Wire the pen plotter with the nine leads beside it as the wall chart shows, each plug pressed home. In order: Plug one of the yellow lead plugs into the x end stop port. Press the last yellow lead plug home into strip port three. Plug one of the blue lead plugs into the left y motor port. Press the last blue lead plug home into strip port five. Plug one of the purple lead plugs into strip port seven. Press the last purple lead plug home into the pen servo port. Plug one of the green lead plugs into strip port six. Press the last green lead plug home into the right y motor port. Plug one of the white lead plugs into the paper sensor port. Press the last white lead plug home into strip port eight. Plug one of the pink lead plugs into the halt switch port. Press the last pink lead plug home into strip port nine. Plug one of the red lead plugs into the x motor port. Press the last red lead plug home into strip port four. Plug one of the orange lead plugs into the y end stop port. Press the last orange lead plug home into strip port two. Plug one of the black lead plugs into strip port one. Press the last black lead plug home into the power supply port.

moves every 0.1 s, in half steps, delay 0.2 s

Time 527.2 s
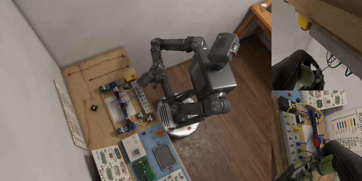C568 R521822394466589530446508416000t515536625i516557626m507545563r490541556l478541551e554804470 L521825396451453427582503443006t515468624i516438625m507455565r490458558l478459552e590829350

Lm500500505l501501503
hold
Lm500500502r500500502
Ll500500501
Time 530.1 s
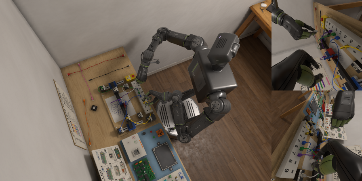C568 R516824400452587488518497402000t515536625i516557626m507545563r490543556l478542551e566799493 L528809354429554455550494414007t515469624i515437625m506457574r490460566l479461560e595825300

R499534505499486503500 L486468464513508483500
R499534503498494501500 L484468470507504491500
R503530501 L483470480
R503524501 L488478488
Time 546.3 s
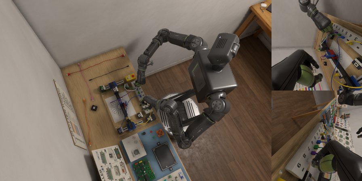C568 R514840400446582480541505409000t515539625i517552626m506544565r490542558l478541552e569804492 L522800343439575472542500409007t515469624i515437625m506457574r490460566l479461560e590815291

R501518506t501510497i502488496m500500499r500500499
Rt501511496i502487495l501501499
Rt501512496m500501498r500501498
Rm500501498r500501498l500501498
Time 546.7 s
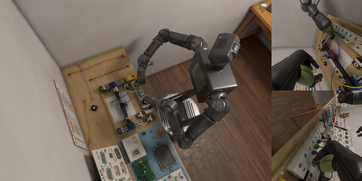C568 R514841400445581480540504408000t515540625i516553626m506544566r490542559l478540553e570804493 L522800343439575472542500409007t515469624i515437625m506457574r490460566l479461560e590815291

R499516505m500501498
Rt501513496
hold
R500516504
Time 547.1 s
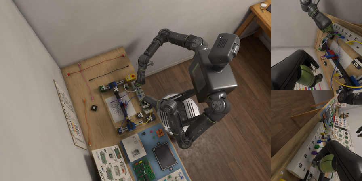C568 R514841400445581480540504408000t515539625i517552626m506545564r490543557l478542551e570804493 L522800343439575472542500409007t515469624i515437625m506457574r490460566l479461560e590815291

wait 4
R502510503
R501506502
R500504500t501508497i501494498m500499502r500499501l501499501
R502502499t501499499i500503500m500500506r500498504l501497503
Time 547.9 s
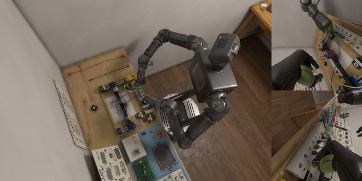C568 R514841400445581480540504408000t515539625i517552626m506545563r490543556l478542551e570804493 L522800343439575472542500409007t515469624i515437625m506457574r490460566l479461560e590815291

R502500499t500493499i499510500m500497509r500498508l501498507
R503498501t500493499i498514501m500499508
R509490504t500493499i498514499m500500505
R517478506497500499500t500497500m500500502r500500502l500500502
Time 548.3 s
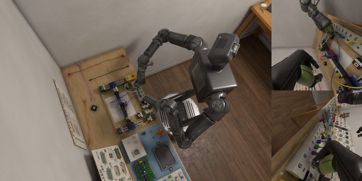C568 R514841400446582480540505408000t515536625i516554626m506543570r490541562l479539556e569804492 L522800343439575472542500409007t515469624i515437625m506457574r490460566l479461560e590815291

R525462511495500499500i500501499m500500501r500500502
R529452513495500499500i500498500l500500501
R520438518496498500500
R506428526495498503500
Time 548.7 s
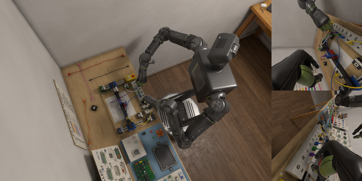C568 R518836402446582479540502408008t515531624i515565625m506543574r490540566l479539559e571802495 L522800343439575472542500409007t515469624i515437625m506457574r490460566l479461560e590815291

R494424536495498508500i500499500
R486428543496500509500e514458531
R485436541496500509500
R485446537496500509500
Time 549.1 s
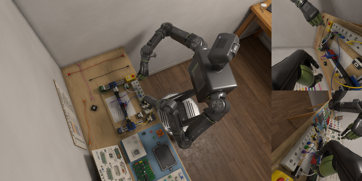C568 R518821408444579475541500409007t515531624i515563625m506543574r490541566l478539559e573796501 L522800343439575472542500409007t515469624i515437625m506457574r490460566l479461560e590815291

R487460529497498507500
R492468521499500505500
R497482511499500503500
hold
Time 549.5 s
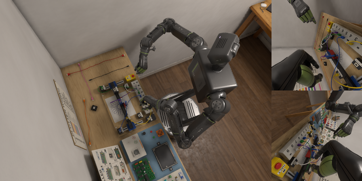C568 R514811416440575473541500409007t515531624i515563625m506543574r490541566l478539559e577789506 L522800344439575472542500409007t515469624i515437625m506457574r490460566l479461560e590815291

R502498499
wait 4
R502500496
hold
R503498498
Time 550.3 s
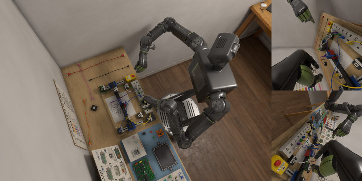C568 R514809417439574473541500409007t515531624i515563625m506543574r490541566l478539559e577789507 L522800344439575472542500409007t515469624i515437625m506457574r490460566l479461560e590815291

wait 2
B501499503
B504495514
B508491528
B512486543
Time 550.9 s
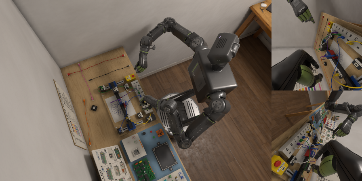C568 R514809416439574473541500409007t515531624i515563625m506543574r490541566l478539559e577789507 L522800343439575472542500409007t515469624i515437625m506457574r490460566l479461560e590815291

B516482554
B519479564
B521477570
B522477573
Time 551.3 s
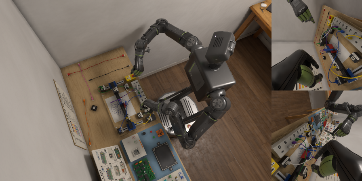C568 R506809406443574466552500414007t515531624i515563625m506543574r490541566l478539559e558789503 L523800334443575465552500415007t515469624i515437625m506457574r490460566l479461560e596815291

B522477573
B520478570
B518480562
B515483552
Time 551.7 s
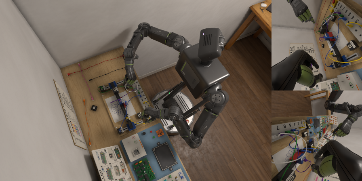C568 R494810386451574454569500427007t515531624i515563625m506543574r490541566l478539559e524789491 L526800320452575454569500428007t515469624i515437625m506457574r490460566l479461560e607815292

B512487540
B508492527
B503496512
hold
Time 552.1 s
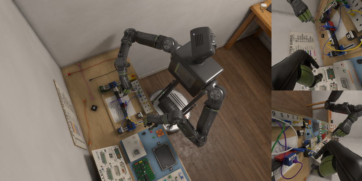C568 R489810369459575447579500439007t515531624i515563625m506543574r490541566l478539559e502789478 L531800309460575447580500440007t515469624i515437625m506457574r490460566l479461560e616815295

hold
hold
hold
hold
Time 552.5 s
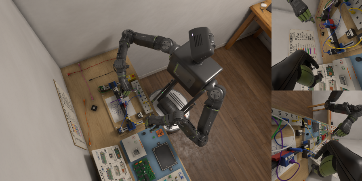C568 R489809366460574446581500441007t515531624i515563625m506543574r490541566l478539559e499789476 L532800307461574446581500441007t515469624i515437625m506457574r490460566l479461560e617815295

hold
hold
hold
R496500502504508498500t500498500i500502500 L520496488
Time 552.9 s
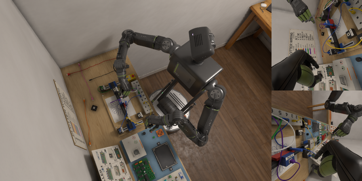C568 R489810366460575446581500441007t515531624i515563625m506543574r490541566l478539559e499789476 L532800307461575446581500441007t515469624i515437625m506457574r490460566l479461560e617815295

R488502502508516494500 L533496473
R482504502512522490500 L547494463
R476504505514528488500 L559494455
R470506505514534484500 L567492446
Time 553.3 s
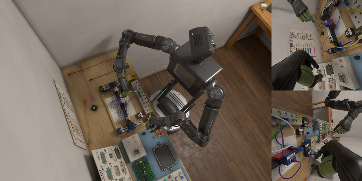C568 R487810367459577451577500437009t515530624i515564625m506543574r490541566l478539559e499788475 L535799305461574446581500441007t515469624i515437625m506457574r490460566l479461560e620814294

R466508507516538480500 L571492444e582494490
R460510509517542478500 L567492448e576494496
R454510511515546476500 L557492455e566494499
R452512511513548472500 L545494463
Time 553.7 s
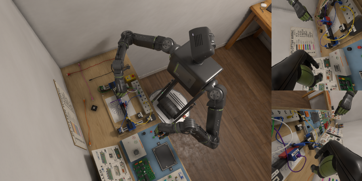C568 R481812369460586469560500420010t515529624i515564625m506543574r490541566l478539559e497788472 L548798294461574446581500441007t515469624i515437625m506457574r490460566l479461560e636813291

R450514513511550470500 L535496473
R448512513507550470500 L520496486498500500500
R448514515505548470500 L508498496
R448514515501548468500
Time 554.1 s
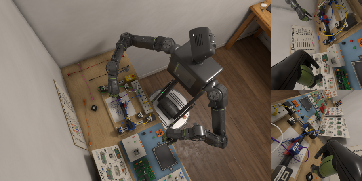C568 R471816372472596492529500404010t515529624i515564625m506543574r490541566l478539559e495788468 L558797286461575446581500441007t515469624i515437625m506457574r490460566l479461560e648811291

R450512515499548468500
R450512517497548470500
R448514519495548470500
R448516519491548470500
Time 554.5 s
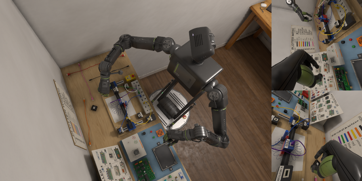C568 R460820375495600500493500400010t515529624i515564625m506543574r490541566l478539559e494788465 L559797285460574446581500441007t515469624i515437625m506457574r490460566l479461560e649811291

R450516519487546472500
R450516521485546472500
R453516523483548472500
R453518523481548476500e506506514
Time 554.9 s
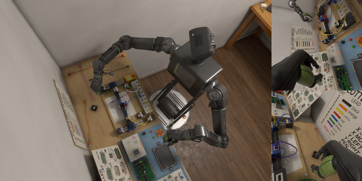C568 R449823378516598492459500409010t515529624i515564625m506543574r490541566l478539559e495790464 L559797285461574446581500441007t515469624i515437625m506457574r490460566l479461560e649811291

R455520525480548478500
R455526525478548479500
R457534523476546481500
R462544521478542485500
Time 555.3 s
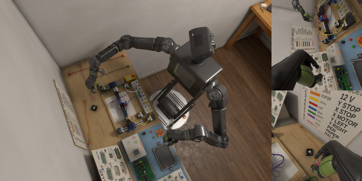C568 R439827382529591471429500429010t515529624i515564625m506543574r490541566l478539559e496791467 L559797285461574446581500441007t515469624i515437625m506457574r490460566l479461560e649811291

R468550517480536490500
R476556513484528494500
R484560510488520494500
R492552504492512498500
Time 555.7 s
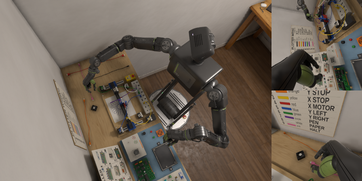C568 R430836386527581448411500454010t515529624i515564625m506543574r490541566l478539559e499797469 L559797285461574446581500441007t515469624i515437625m506457574r490460566l479461560e649811291

R498542502496506500500
R502522500
hold
hold
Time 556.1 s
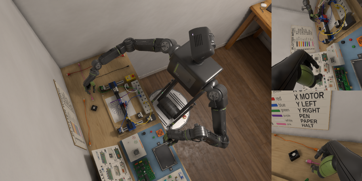C568 R427848387523577440407500464010t515529624i515564625m506543574r490541566l478539559e501803468 L559797285461574446581500441007t515469624i515437625m506457574r490460566l479461560e649811291

hold
R502498502
R502500498500498500500
R502504490498496500500
R500510482496496498500
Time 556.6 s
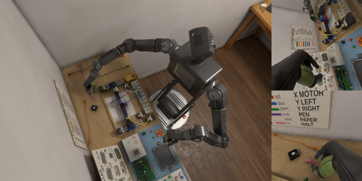C568 R428849387523577440407500464010t515529624i515564625m506543574r490541566l478539559e501803467 L559797285461574446581500441007t515469624i515437625m506457574r490460566l479461560e649811291

R499516478496494498500
R499518476496494498500
R502520478496496498500
R502520484498496500500
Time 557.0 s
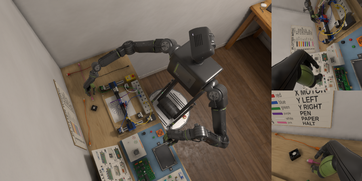C568 R427851384526575439408500461010t515529624i515564625m506543574r490541566l478539559e501805462 L559797285461574446581500441007t515469624i515437625m506457574r490460566l479461560e649811291

R504516490
R504510494
R502504498500500500500
hold
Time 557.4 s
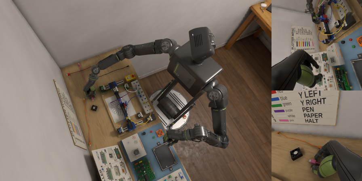C568 R427856380528574439409500458010t515529624i515564625m506543574r490541566l478539559e501808456 L559797285461574446581500441007t515469624i515437625m506457574r490460566l479461560e649811291

hold
R502504500500500500500
R502506500
R502508498t498500500
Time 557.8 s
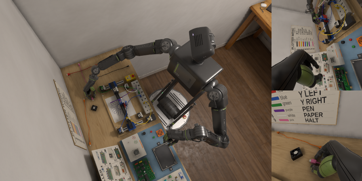C568 R427856379529574439409500458010t516529624i515564625m506543574r490541566l478539559e500808455 L559797285461574446581500441007t515469624i515437625m506457574r490460566l479461560e649811291

R502508498500500500500
Rt497501500
R504508498t498505500i500497501
hold
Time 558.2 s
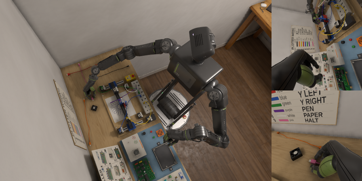C568 R427856379529573438409500458010t517529624i516563625m506543574r490541566l478539559e500808454 L559797285461574446581500441007t515469624i515437625m506457574r490460566l479461560e649811291

Rt498506499i500496500
Rt498506500i500494500
Ri500494500
Rt498504500i500494500
